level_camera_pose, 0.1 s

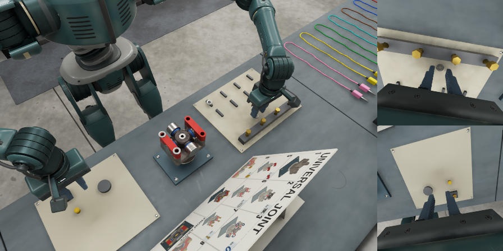R -270 600 209, 0 100 -1, -78 0 -63, 27. L 243 686 514, -2 100 5, -82 1 -57, 28. Base. Camera 716, 1 83 55, 100 -1 0
R432650302500600499422500437027 L561671379498600505418501443028 B500500500

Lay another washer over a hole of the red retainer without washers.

L561675379497600508416501445028
